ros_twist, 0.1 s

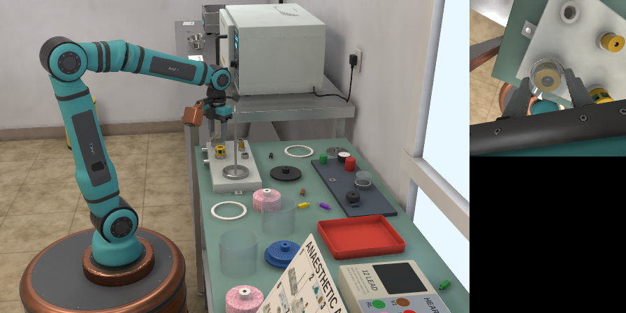R 397 272 78, 0 0 -100, 81 -59 0, 50. Base. Camera 685 -1605 849, -11 90 -41, 99 11 -1

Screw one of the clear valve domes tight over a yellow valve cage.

twist: {linear: {x: 0.000, y: 0.000, z: 0.000}, angular: {x: 0.00, y: 0.00, z: -0.04}}
gripper: {position: 0.065}
cmd_vel: {linear: {x: 0.000, y: 0.000}, angular: {z: 0.00}}
